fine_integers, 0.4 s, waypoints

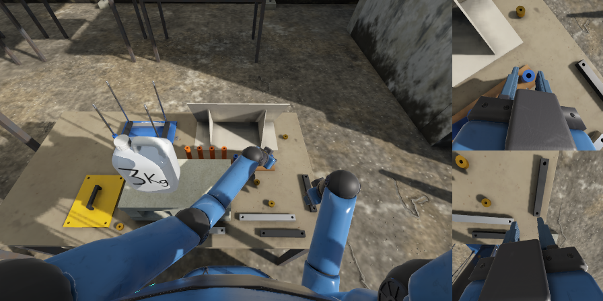R 389 -312 139, 23 -7 -97, 27 -95 14, 40. L 610 -197 61, 46 -47 -75, -71 -70 0, 38. Base. Head 0 54. Camera 103 0 830, 58 0 -81, 0 -100 0
38886,-31177,13925,29845,4436,3386,4003,61023,-19722,6135,24976,-10488,9390,3791,0,0,0,9,9481

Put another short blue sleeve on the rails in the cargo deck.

38869,-31166,13935,29847,4437,3387,4003,61275,-20047,5435,24977,-10488,9392,3790,4,6,6,6,9478
